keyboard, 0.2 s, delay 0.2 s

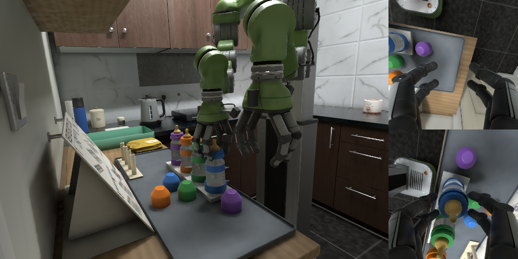R 48 215 642, 0 100 0, -70 0 -72, 55, tips 18 -35 147, 18 35 147, -18 36 146, -18 -35 147. L 140 161 450, 0 100 0, 60 0 -80, 55, tips 18 35 147, 18 -36 147, -18 -35 146, -18 35 146. Base. Camera 354, -1 22 98, 100 5 0

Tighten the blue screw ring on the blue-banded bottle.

R> a3 r28 w14 q10 z10 L> a11 r1 w24 q23
